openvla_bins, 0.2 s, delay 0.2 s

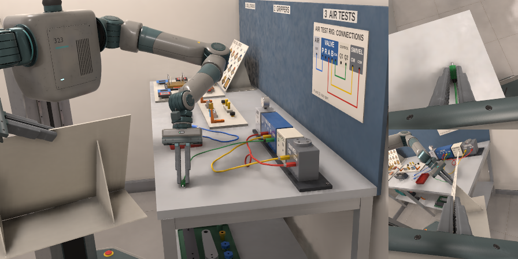R -331 10 966, 64 24 73, 42 69 -59, 3. L -35 162 1360, 3 98 -21, -100 4 7, 15. Base. Camera 1450, -6 -95 -31

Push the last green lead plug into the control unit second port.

128 128 128 128 128 128 0 141 108 127 126 106 121 0 128 128 128
